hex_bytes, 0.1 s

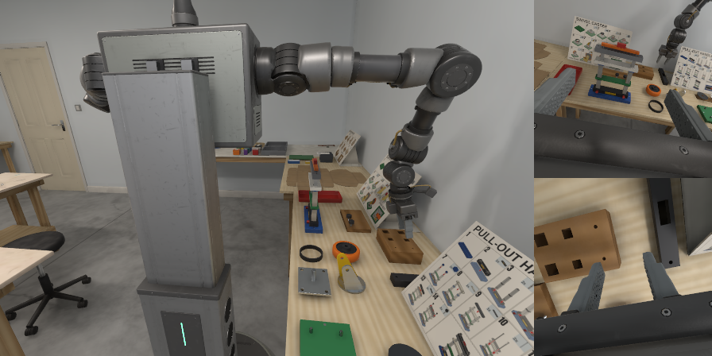R 465 441 709, 26 97 -4, -12 0 -99, 48. L -226 175 1111, 98 16 -11, -11 -1 -99, 110. Base. Camera 1353, -1 33 95, 100 2 0

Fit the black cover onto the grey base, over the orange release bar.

8008008008008008008FA8008008008008008000006F18007FF
